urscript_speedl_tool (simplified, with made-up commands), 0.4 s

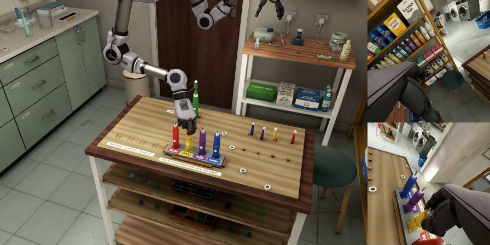R 24 804 1082, 1 100 1, 33 1 -94, 19, tips 15 30 124, 22 65 125, 5 62 125, -12 42 56, -28 40 51. L 431 492 1632, 0 100 0, -94 0 34, 96, tips 15 12 123, 26 -105 124, 5 -106 125, -16 -106 122, -40 -102 103. Base. Camera 953, 0 58 82, 100 0 0

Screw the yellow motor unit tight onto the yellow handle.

right: speedl(in_tool([0.001, 0.002, 0.001, 0.00, 0.00, 2.00]), a=5)
right: rq_move(244)
right: set_thumb([0.000, 0.000, 0.000])
right: set_index([0.000, 0.000, 0.000])
right: set_middle([0.000, 0.000, 0.000])
right: set_ring([0.000, 0.000, 0.000])
right: set_little([0.000, 0.000, 0.000])
left: speedl(in_tool([0.000, 0.000, 0.000, 0.00, 0.00, 0.00]), a=5)
left: rq_move(0)
left: set_thumb([0.000, 0.000, 0.000])
left: set_index([0.000, 0.000, 0.000])
left: set_middle([0.000, 0.000, 0.000])
left: set_ring([0.000, 0.000, 0.000])
left: set_little([0.000, 0.000, 0.000])
set_base([0.000, 0.000, 0.000])
